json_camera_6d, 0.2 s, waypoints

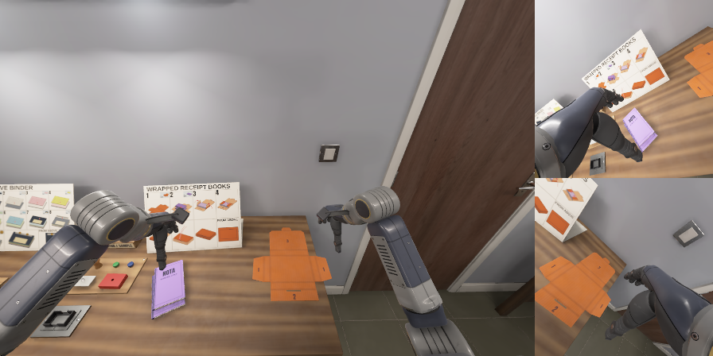R 198 177 617, 0 86 52, -17 -51 84, 96, tips 15 -12 123, 21 106 124, 4 106 125, -13 107 122, -28 104 102. L -266 181 520, 0 86 52, 17 51 -84, 96, tips 15 12 123, 21 -106 124, 4 -106 125, -13 -107 122, -28 -104 102. Base. Head -10 31. Camera 740, 0 -86 -52
{"right": {"position": [0.198, 0.177, 0.617], "rotation": [-0.985, 0.087, -0.147, -0.171, -0.509, 0.844], "gripper": 0.096, "thumb": [0.015, -0.012, 0.123], "index": [0.021, 0.106, 0.124], "middle": [0.004, 0.106, 0.125], "ring": [-0.013, 0.107, 0.122], "little": [-0.028, 0.104, 0.102]}, "left": {"position": [-0.266, 0.181, 0.520], "rotation": [0.985, -0.089, 0.147, 0.172, 0.507, -0.844], "gripper": 0.096, "thumb": [0.015, 0.012, 0.123], "index": [0.021, -0.106, 0.124], "middle": [0.004, -0.106, 0.125], "ring": [-0.013, -0.107, 0.122], "little": [-0.028, -0.104, 0.102]}, "base": [0.000, 0.000, 0.000], "head": [-0.172, 0.542]}

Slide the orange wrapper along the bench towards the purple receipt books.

{"right": {"position": [0.198, 0.177, 0.616], "rotation": [-0.985, 0.087, -0.148, -0.172, -0.510, 0.843], "gripper": 0.096, "thumb": [0.015, -0.012, 0.123], "index": [0.021, 0.106, 0.124], "middle": [0.004, 0.106, 0.125], "ring": [-0.013, 0.107, 0.122], "little": [-0.028, 0.104, 0.102]}, "left": {"position": [-0.265, 0.181, 0.519], "rotation": [0.985, -0.088, 0.148, 0.172, 0.509, -0.843], "gripper": 0.096, "thumb": [0.015, 0.012, 0.123], "index": [0.021, -0.106, 0.124], "middle": [0.004, -0.106, 0.125], "ring": [-0.013, -0.107, 0.122], "little": [-0.028, -0.104, 0.102]}, "base": [0.033, 0.030, -0.049], "head": [-0.172, 0.542]}
